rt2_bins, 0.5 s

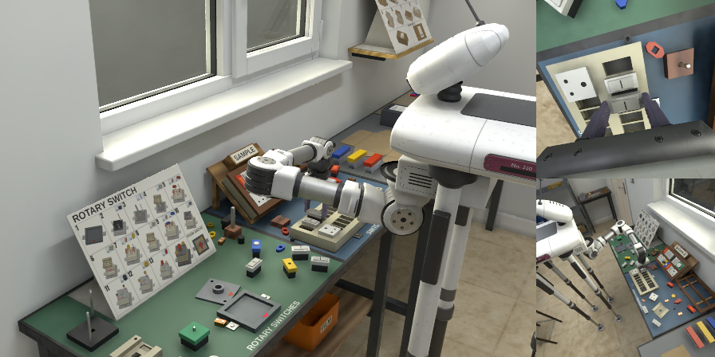R 583 -262 77, 0 0 -100, 100 -8 0, 54. Base. Camera -72 1303 971, 43 -80 -42, -88 -48 3

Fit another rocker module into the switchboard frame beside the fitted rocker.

0 128 128 110 128 128 128 153 128 128 128
